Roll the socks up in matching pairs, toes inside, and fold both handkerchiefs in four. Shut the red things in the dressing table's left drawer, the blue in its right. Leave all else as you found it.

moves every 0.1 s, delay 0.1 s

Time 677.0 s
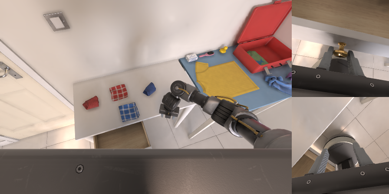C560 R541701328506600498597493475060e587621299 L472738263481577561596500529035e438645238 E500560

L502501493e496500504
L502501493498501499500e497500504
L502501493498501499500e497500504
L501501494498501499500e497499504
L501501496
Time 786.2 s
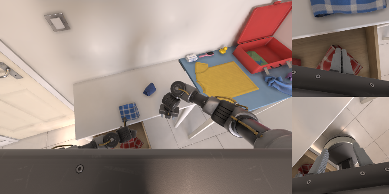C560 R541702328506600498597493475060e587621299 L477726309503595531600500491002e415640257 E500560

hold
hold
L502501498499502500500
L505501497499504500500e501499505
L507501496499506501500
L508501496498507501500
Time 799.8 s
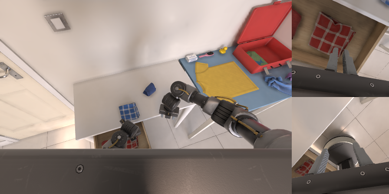C560 R541703328506600498597493475060e587621299 L483721299498600502587500550013e438644239 E500560

L502502500500482499500
L502502500499482500500
L502503500499482500500e507500501
L503503501500482499500
L502503501500481499500
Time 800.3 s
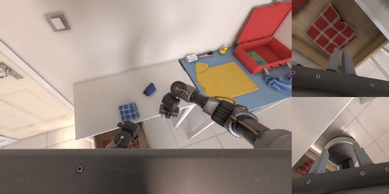C560 R541703328506600498597493475060e587621299 L484723300499600501565500576010e443644238 E500560

L502503500499482499503
L503503500499482499503
L503504500499482500497
L503505500499481500500
L502507501499482501494
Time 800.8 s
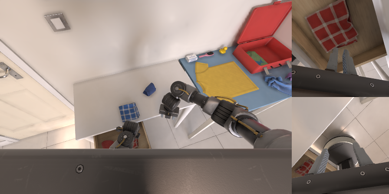C560 R541702328506600498597493475060e587621299 L485725300500600499536501593013e449644238 E500560

L503509500498482501500
L503509500498483500500
L502505500499489500500e503499503
Le492501503
L499501501500498500495
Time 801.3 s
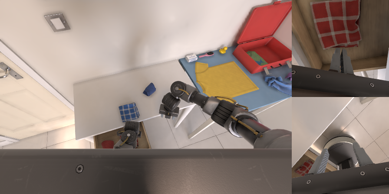C560 R541703328506600498597493475060e587621299 L486728300500600496513503599000e453643239 E500560

L501505501500493500500e501500503
L503508500499487500500e507499504
L502506500499490500500e503500503
L501502500e496501502
L500501500500498500500e493501503
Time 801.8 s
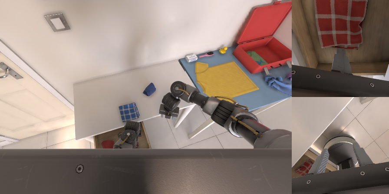C560 R541703328506600498597494475060e587621299 L487731300500600496499504600000e453643241 E500560

L500506500499492500500e501499504
L502510500499486500500
L504510500499486500500
L503507500499490500500
Le501500503
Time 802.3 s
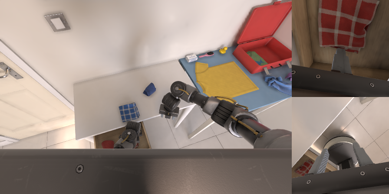C560 R541703328506600498597494475060e587621299 L488735300501600494480506598000e457643243 E500560

L500501500500498500500
hold
hold
L500503500
L500506500
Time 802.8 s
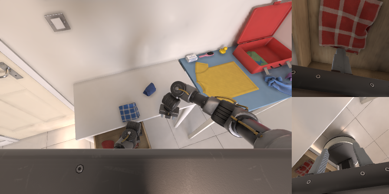C560 R541703328506600498597493475060e587621299 L488736300501600494479506598000e456643244 E500560

L500506500
L500506500500501500500e498500504
L500507500e496500505
L499506501e497500505
L499504501e498500503
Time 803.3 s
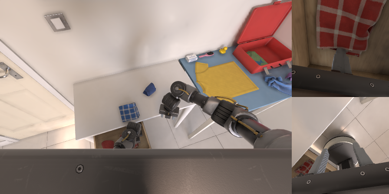C560 R541703328506600498597493475060e588621299 L488739300501600494480506598000e456643246 E500560

hold
hold
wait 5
L500501500
L500502500
L500502500
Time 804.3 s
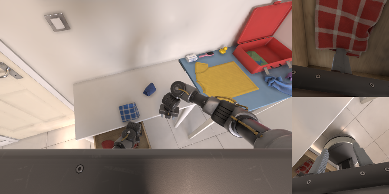C560 R541702328506600498597493475060e587621299 L488740300501600494480506598000e456643247 E500560

L500502500
L500503500
L500503500
L500503500
L500502500
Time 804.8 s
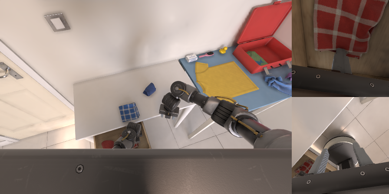C560 R541702328506600498597493475060e587621299 L488742300501600494480506598000e457643248 E500560

L500502500
L500502500
L500503500
L500503500
hold
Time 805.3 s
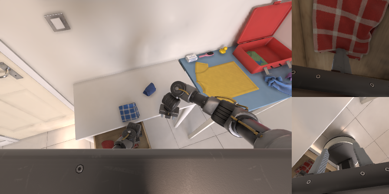C560 R541702328506600498597493475060e587621299 L488743300501600494480506598000e457642249 E500560

L500500500
L500499500
hold
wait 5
L500500500500500500510
L500500498500500500509
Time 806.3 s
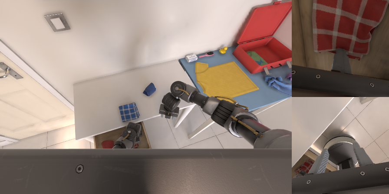C560 R541702328506600498597493475060e587621299 L488742300501600494480506598003e457642248 E500560

L500500496500500500515
L501500495
L501500495500500500513
L501500496
L500500496500500500507
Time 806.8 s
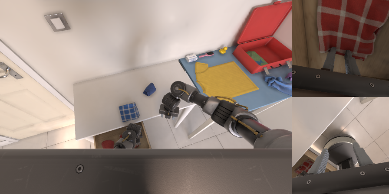C560 R541702328506600498597493475060e587621299 L488742298501600494480506598023e457643247 E500560

L501500495
L501501495500500500508
L501501496
L501501496500500500507
L501501495
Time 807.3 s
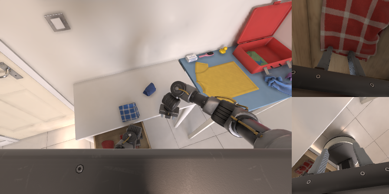C560 R541702328506600498597493475060e587621299 L489742296501600494480506598045e457643245 E500560

L501501495500500500508
L500501495
L500501495500500500508
L500501495
L500501496499500500507
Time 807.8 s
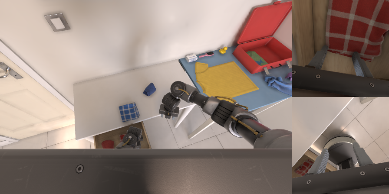C560 R541702328506600498597493475060e587621299 L489742294501600495480505598061e456643242 E500560

L501501495
L501501495
hold
hold
hold
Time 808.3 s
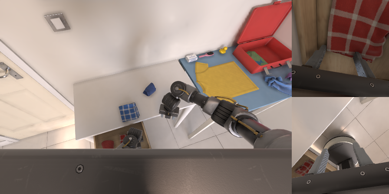C560 R541702328506600498597493475060e587621299 L490742292501600494480506598068e456643241 E500560

L499494499
L499487499500500500497
L500480500500500500496
L500476501500502500500
L499477500501508500500
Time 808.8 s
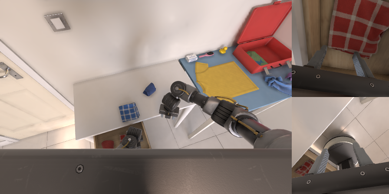C560 R541702328506600498597493475060e587621299 L489734292501600494481506598064e453643237 E500560

L496481500501514500500
L494483501501517500500
L491485501501518500500
L488486501501518500497
L487487501501518499500
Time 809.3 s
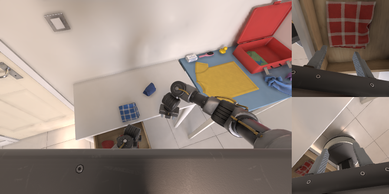C560 R541702328506600498597493475060e587621299 L485724293500600497514503599061e444644235 E500560

L486487501501518499496
L486488500501517500500
L487488501502517500500
L487489500502518500500
L488488499501518500500
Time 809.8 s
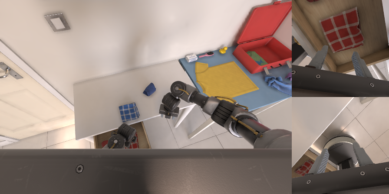C560 R541702328506600498597493475060e588621299 L478718293500600500545500589060e435644232 E500560

L488488498501517500500
L489488498501517500497
L488489498501518501500
L488489498500518501500
L488489498500518501500
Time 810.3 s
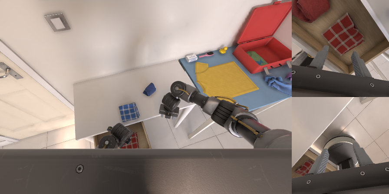C560 R541702328506600498597493475060e588621299 L472712292499600501572500569057e430643228 E500560

L489489498500517500500
L488489497501517500500
L488490496501517501500
L487491497501517501500
L490493498500514500500
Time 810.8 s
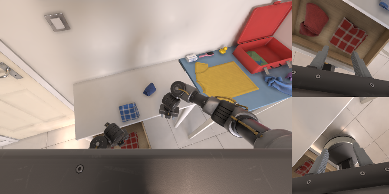C560 R541702328506600498597493475060e588621299 L465706290499600503590499544057e428642223 E500560

L493494498500510500500
L497496499500506501500
hold
L500501500500500500500
hold
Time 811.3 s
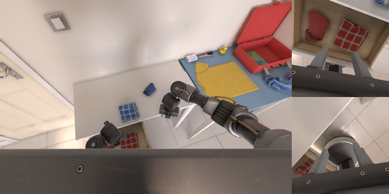C560 R541702328506600498597493475060e587621299 L464705290499600503593500537057e428642221 E500560

L500500500
L500499499
L502500495502500501500
L504500489504501502500
L506501485506502502500
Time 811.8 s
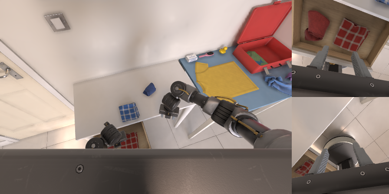C560 R541703328506600498597494475060e587621299 L464705288498600506593500537057e421641222 E500560

L508502481507502502500
L509503480507502502500
L508503481506502501500
L506504481506502501500
L507504480506502502500
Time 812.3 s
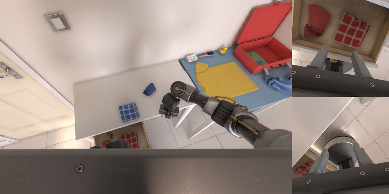C560 R541702328506600498597493475060e588621299 L469707277494598520594499533057e398635249 E500560

L506505481506502503500
L506506481506502502500
L506507481507502503500
L507508480508502503500
L508510479509502503500
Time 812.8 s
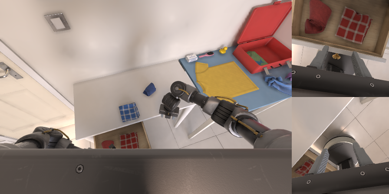C560 R541702328506600498597493475060e588621299 L471710267490594532595500530057e411630280 E500560

L508512478509501503500
L509515478509500503500
L509518478509500503500
L508520479509500503500
L506520482509500503500
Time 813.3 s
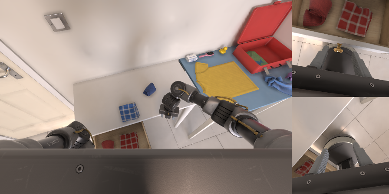C560 R541702328506600498597493475060e587621299 L475720255485585550596500529057e434636279 E500560

L505521486509500503500
L503521492508500503500
L500520500506500502500
L498519506503500501500
L497516510
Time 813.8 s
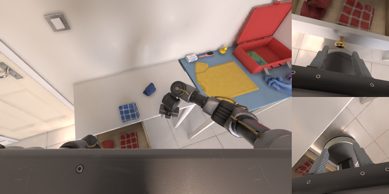C560 R541702328506600498597493475060e587621299 L475731254482579559596500529057e444640267 E500560

L497511510
L498506506
hold
hold
hold
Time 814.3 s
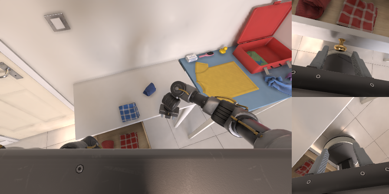C560 R541702328506600498597493475060e587621299 L475733256482579559596500529057e443640267 E500560

hold
L499502502
L499504504500500500496
L499506505
L498507505500500500494
L498508506
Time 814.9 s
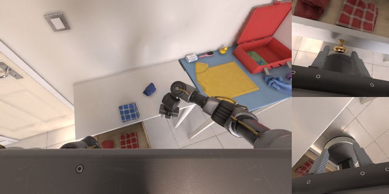C560 R541702328506600498597493475060e587621299 L474735258482579559596500529051e443640267 E500560

L498508506
L498507505
L498505504
hold
hold
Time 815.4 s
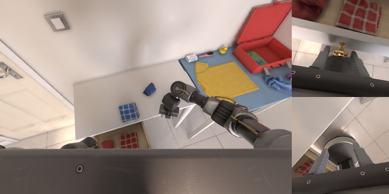C560 R541702328506600498597493475060e587621299 L473739261482579559596500529051e443641266 E500560

hold
L500500499500500500460
L500501499501500500460
L501501499501500500460
L500500499500500500466
hold
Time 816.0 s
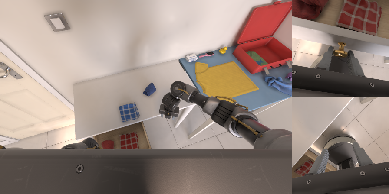C560 R541703328506600498597493475060e587621299 L473739260482578559596500529035e443641266 E500560

hold
L499500503
L497500508
L495500516
L493500521
L492500523501500501500
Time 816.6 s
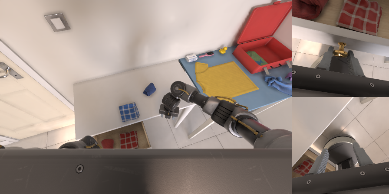C560 R541702328506600498597493475060e587621299 L471739266482579559596500529034e441640269 E500560

L492500523
L493500523
L493500523
L493500523
L492500523502500501500
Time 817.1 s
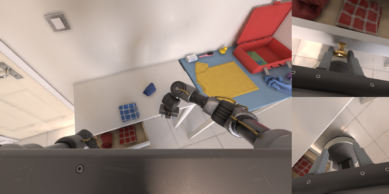C560 R541702328506600498597493475060e587621299 L469739276482579559596500529034e437638275 E500560

L492500523503500501500
L492500523504500502500
L492500524504500502500
L492500524504500502500e497499502
L492500523504500502500
